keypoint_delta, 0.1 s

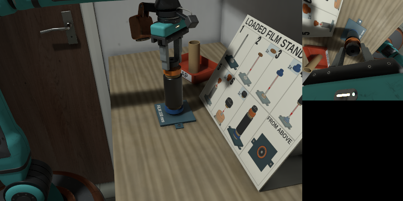R 31 352 770, 1 100 0, -64 0 -77, 48. Camera 1391, -4 53 85, 100 8 0

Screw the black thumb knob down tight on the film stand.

R500500500469500515532500486
